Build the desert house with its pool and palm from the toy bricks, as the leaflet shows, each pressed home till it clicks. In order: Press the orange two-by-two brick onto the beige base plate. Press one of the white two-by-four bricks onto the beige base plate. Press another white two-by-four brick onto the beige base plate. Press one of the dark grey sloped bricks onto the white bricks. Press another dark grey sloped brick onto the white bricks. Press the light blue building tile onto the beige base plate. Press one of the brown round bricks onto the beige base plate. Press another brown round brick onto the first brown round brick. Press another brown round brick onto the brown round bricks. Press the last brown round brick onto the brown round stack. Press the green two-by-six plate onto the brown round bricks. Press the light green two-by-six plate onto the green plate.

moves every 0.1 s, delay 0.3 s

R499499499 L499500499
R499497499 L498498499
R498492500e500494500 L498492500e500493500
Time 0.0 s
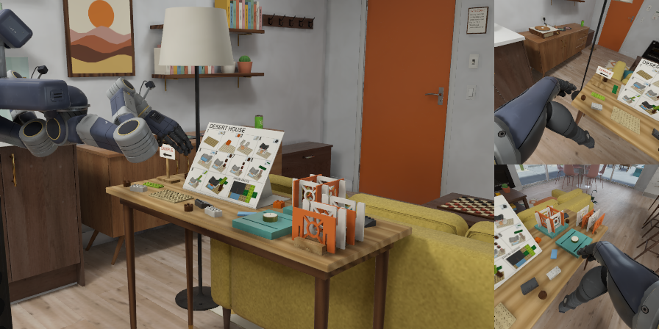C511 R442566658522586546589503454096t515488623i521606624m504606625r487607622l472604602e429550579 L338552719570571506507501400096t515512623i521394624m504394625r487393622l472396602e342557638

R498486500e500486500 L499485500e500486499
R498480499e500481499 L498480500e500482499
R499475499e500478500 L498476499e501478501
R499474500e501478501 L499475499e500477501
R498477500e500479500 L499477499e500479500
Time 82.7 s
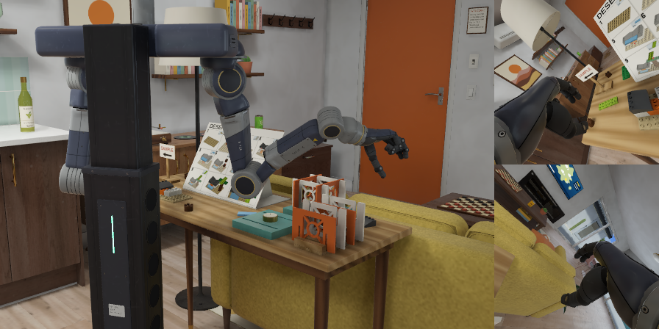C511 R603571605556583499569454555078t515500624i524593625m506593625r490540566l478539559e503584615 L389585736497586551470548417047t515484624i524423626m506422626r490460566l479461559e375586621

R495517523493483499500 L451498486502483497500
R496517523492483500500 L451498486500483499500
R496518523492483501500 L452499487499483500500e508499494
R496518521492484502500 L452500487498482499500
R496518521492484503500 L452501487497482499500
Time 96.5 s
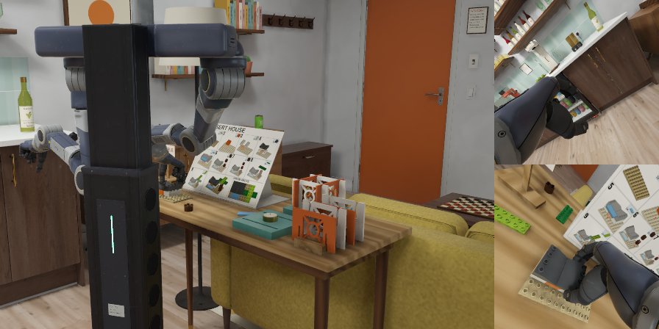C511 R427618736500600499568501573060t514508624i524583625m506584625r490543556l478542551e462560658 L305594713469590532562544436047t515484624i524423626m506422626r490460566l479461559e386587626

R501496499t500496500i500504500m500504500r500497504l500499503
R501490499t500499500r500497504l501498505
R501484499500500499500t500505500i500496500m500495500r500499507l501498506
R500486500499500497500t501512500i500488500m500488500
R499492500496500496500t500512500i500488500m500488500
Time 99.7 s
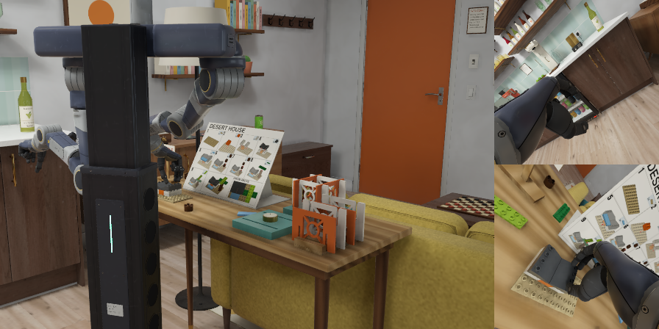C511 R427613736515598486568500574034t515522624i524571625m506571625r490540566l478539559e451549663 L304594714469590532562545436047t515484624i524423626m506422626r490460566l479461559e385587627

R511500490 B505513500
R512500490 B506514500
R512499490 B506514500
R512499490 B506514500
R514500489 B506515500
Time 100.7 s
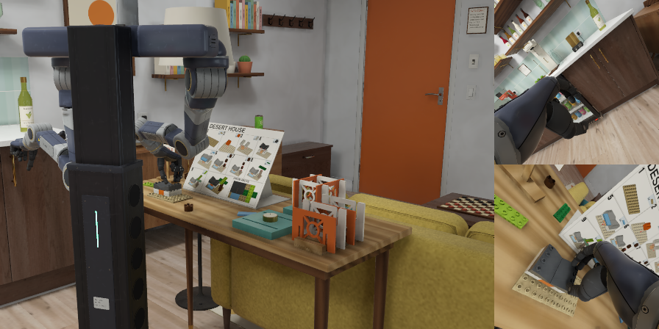C511 R427613736515598486568500574034t515522624i524571625m506571625r490540566l478539559e455565666 L292594723469590532562544436047t515484624i524423626m506422626r490460566l479461559e373587636

R510500490e511506496 B505512500
R510500492 B504511500
R509500493 B504509500
R507499494 B503508500
R506499494 B503507500
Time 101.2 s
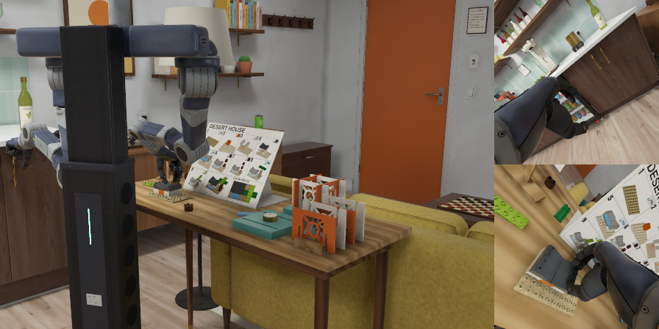C511 R426613736515598486568500573034t515522624i524571625m506571625r490540566l478539559e455570667 L285594728469590532562544436047t515484624i524423626m506422626r490460566l479461559e367587641

R505499496 B502505500
R503500497 B501503500
hold
R501499498
hold
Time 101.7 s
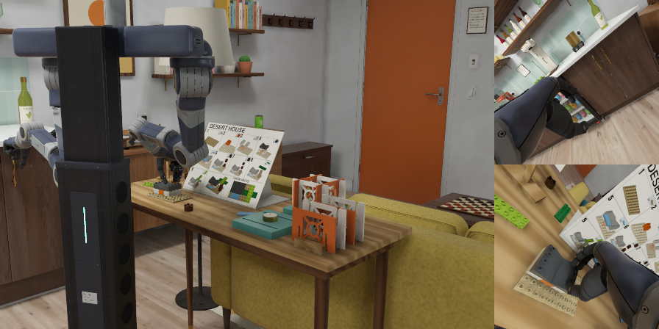C511 R426613736515598486568500573034t515522624i524571625m506571625r490540566l478539559e455573667 L282594731469590532562544436047t515484624i524423626m506422626r490460566l479461559e363587644

hold
hold
R499501500497500497500
R499502502495500494500
R499502503494500493500
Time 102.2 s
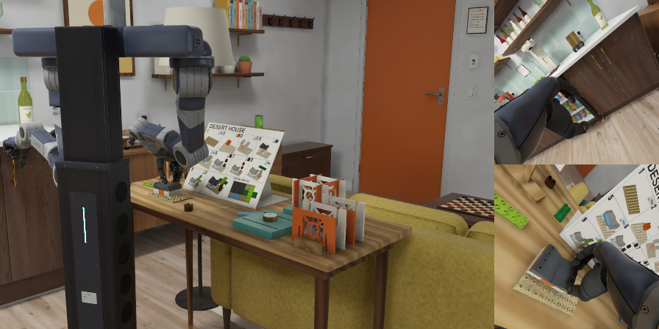C511 R426613736515598486568500573034t515522624i524571625m506571625r490540566l478539559e454573667 L282594731469590532562544436047t515484624i524423626m506422626r490460566l479461559e363587644

R498502502494499493500
R499503500
R500504499499500499500
R502506499
R501508499
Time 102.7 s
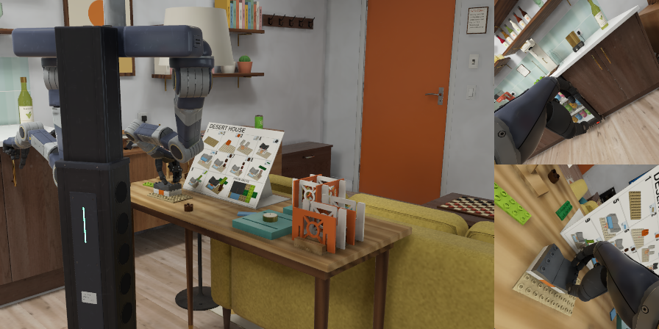C511 R426614737525594477567500574034t515522624i524571625m506571625r490540566l478539559e450568672 L282594731469590532562544436047t515484624i524423626m506422626r490460566l479461559e363587644

R501510498
R501511498
R502514497
R503516496t504500501
R504519496t506500501m501503502
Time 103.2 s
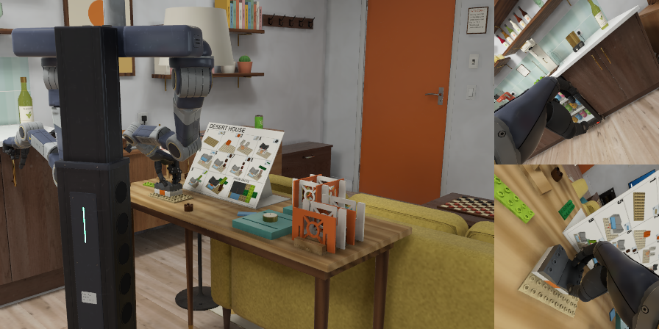C511 R425616737526594477567499574034t513522624i524571625m506570625r490540566l478539559e448567672 L282594731469590532562544436047t515484624i524423626m506422626r490460566l479461559e363587644

R504521495t508500501
R505521494t510501501i500501501m501504502
R505520494t513501501
R506515494t514500502
R506508494t516500502i501501501m500504502
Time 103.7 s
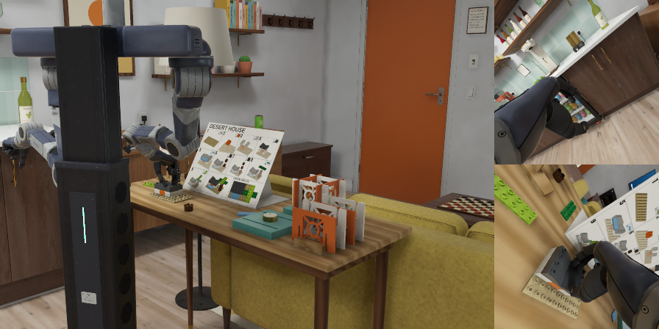C511 R424617738526594477567499574033t508522623i523571625m506570624r490540566l478539559e447567673 L281594731469590532562545436047t515484624i524423626m506422626r490460566l479461559e363587644

R506501494t514500501m500504502
R505493495
R503485496
R501480498t494499500m500499500
R500487498t491499500i500499499m500498499
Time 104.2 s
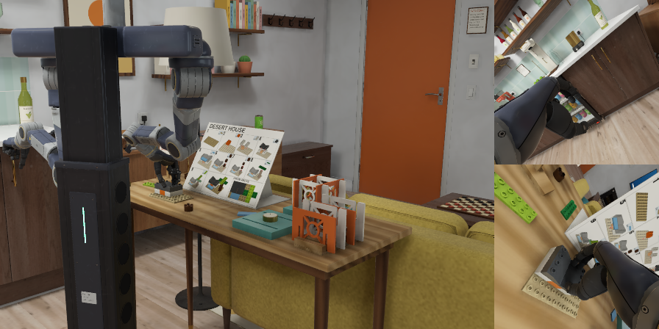C511 R425617738526594476567500574034t521523625i524571626m507571625r490540566l478539559e448568672 L281594731469590532562544436047t515484624i524423626m506422626r490460566l479461559e363587644

R500495499m500498499
hold
Rm500499499
hold
hold
